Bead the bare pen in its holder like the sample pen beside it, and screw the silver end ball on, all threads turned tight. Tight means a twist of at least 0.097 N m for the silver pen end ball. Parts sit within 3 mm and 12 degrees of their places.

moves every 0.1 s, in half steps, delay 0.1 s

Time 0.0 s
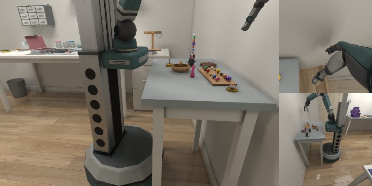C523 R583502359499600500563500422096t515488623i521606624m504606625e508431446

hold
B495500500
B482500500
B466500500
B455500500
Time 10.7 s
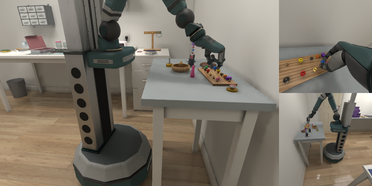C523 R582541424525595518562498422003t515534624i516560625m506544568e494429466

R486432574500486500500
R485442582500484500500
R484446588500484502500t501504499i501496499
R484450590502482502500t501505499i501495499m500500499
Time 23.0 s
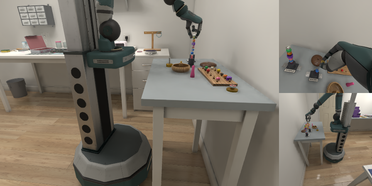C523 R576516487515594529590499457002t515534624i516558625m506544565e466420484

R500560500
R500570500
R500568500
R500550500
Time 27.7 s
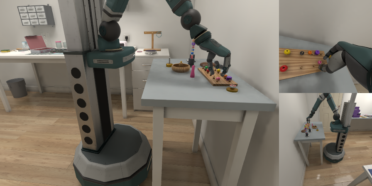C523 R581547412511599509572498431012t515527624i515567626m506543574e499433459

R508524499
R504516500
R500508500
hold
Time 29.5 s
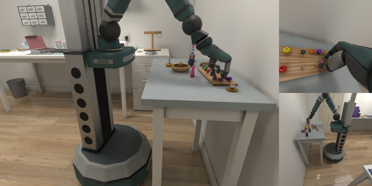C523 R582551412511599509573498431003t515533624i516559626m506544571e503436457

R500468504
R499448510500498500500t501508498m500500497
R497434527500496500500
R493424549500492500500
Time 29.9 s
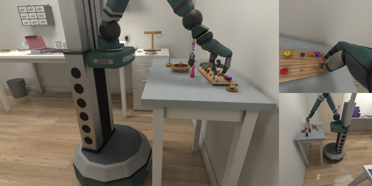C523 R582545413511599509573498432003t515533624i516559626m507544568e499433460

R490424572500488500500t501507498m500501498
R489434586500484500500
R490444594500482502500
R489452598502482502500
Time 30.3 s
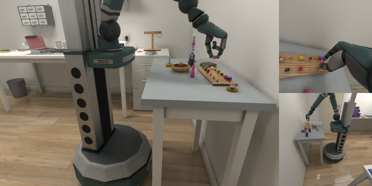C523 R580530426511599509578497438003t515533624i516559626m507545565e488426470

R487454602502482500500
R487456604502480500500
R490458606500478502500
R490458606500476502500
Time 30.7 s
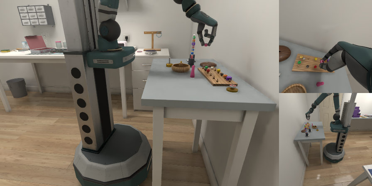C523 R577519447509599511586498449003t515533624i516559626m507545565e476422479

R490462608502476500500
R488468610502476500500
R489480604502476502500
R492490593502478502500
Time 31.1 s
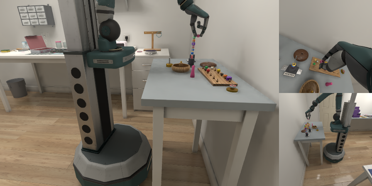C523 R574511468507599512594498465003t515533624i516559626m507545565e465420484

R494498575502484500500
R496500551502488500500
R497502530
hold
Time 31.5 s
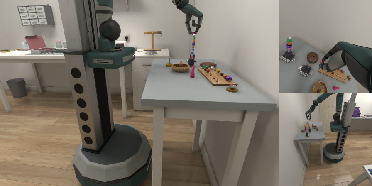C523 R573510483505599513597498476003t515533624i516559626m507545565e462420484

hold
hold
hold
hold
hold
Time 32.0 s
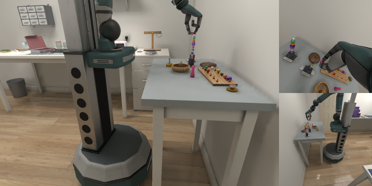C523 R573510485505599513597498477003t515533624i516559626m507545565e462420484

hold
R511502507500498500500
R520506514500496500500
R520512514500496500500
R513516509
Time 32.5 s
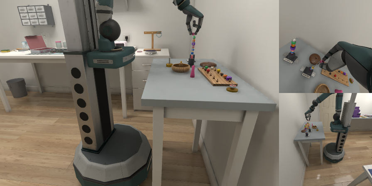C523 R575511486504599513598499479003t515533624i516559626m507545565e464420484

R506518503
R502522502
R500526500502502498500
R498528500504506498500
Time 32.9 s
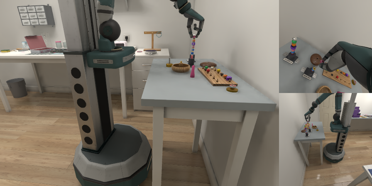C523 R577516487504599514598498479003t515533624i516559626m507545565e468420484

R498526498510512497500
R498522496514518496500
R498520496514518496500
R498524498512514497500
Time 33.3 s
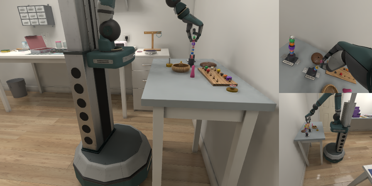C523 R576521487508598520595498470003t515533624i516559626m507545565e470421484

R498540498506508499500
R500552498
R500546500
R498530500
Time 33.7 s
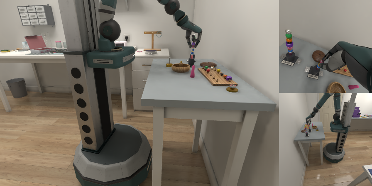C523 R576530487510597523594499465003t515533624i516559626m507545565e476421484

R498514500500500498500
hold
hold
hold
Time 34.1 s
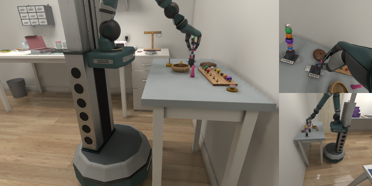C523 R576532487511597523594498465003t515533624i516559626m507545565e479422484

Rt501504499i501496499
Rt501500500i500499500
Rt500498500i500502500
Rt499496500i499504500
Rt499494499i499508499m500500502
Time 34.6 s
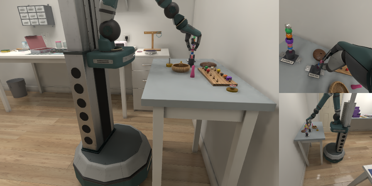C523 R576532487511597523594498465006t516531625i516560626m507545565e478422484

Rm500498504
Rt500498500i500504500m500499503
Rm500498505
R497498494500502500500i500499500
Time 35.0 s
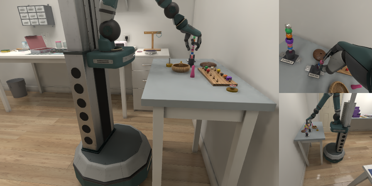C523 R576532487511597523594498465014t515526624i515567626m507544568e478422484

R494496483500504500500t500501500m500499504
R492492461500510500500
R491492437502518500500m500501502
R501498417502524500500
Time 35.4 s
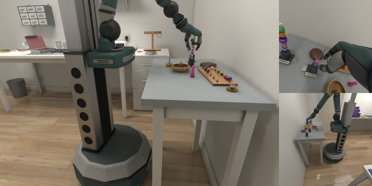C523 R575531481512597523592498460012t515527624i515566625m507542572e477422483

R516506408502526500500
R527514402504526498500m499501501
R531518400504526498500
R531522400504526498500
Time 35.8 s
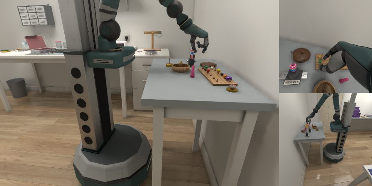C523 R579533463517596523582499443012t515527624i515566625m506543574e481422480

R531524400504524496500
R531526402502522496500
R530528404502522496500
R525532413502520496500
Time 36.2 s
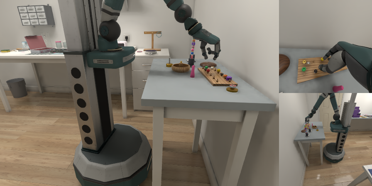C523 R586538443523595522572499430012t515527624i515566625m506544574e491426473

R518532428502516496500
R512528446500510498500
R506520465500506498500
R502510480
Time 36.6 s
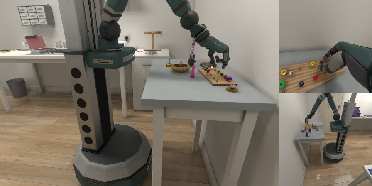C523 R590544430527594521564499423012t515527624i515566625m506544574e500431466

R499504490500502500500
hold
hold
hold
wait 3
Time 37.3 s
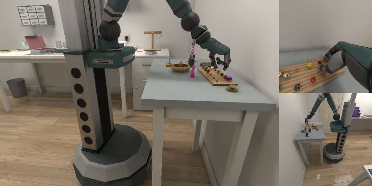C523 R590545428528594521563498422012t515527624i515566625m506544574e501433464

R508506499
R514514498
R516522496500498500500
R512526497
R506522499
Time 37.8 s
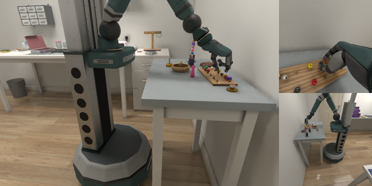C523 R592548428527594521564499423012t515527624i515566625m506544574e504434463

R502516500
R500508500
hold
hold
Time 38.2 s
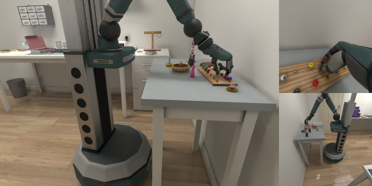C523 R593551428527594521564498423012t515527624i515566625m506544574e506436462

hold
Rt500504500i500495500
hold
Rt500504500i500495500
Rt500504500i500495500
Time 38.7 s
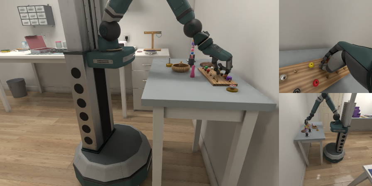C523 R593551428527594521564498423007t515531624i515562626m506544574e506436462

Rt500504500i501495500
Rt500504500i501494500
Rt500501499i500497499
Rt501505498i501494497m500500498
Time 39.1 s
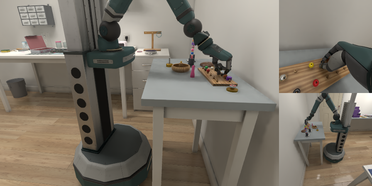C523 R593551428527594521564498423003t515533625i516559626m506544574e506436462

Rt501506498i501494497m501500497
Rt501508498i501494498
R500496500m500500497
R500486500m500500497
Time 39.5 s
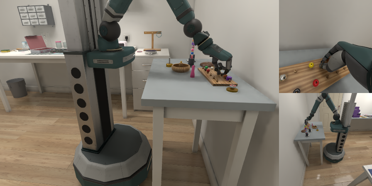C523 R593551428527594521564498423002t515533624i516558625m507544571e506436462

R498468502m500500497
R497448508
R491432525500496500500t500505499i500495499m500500497
R481424548500492500500t500503499i500496499
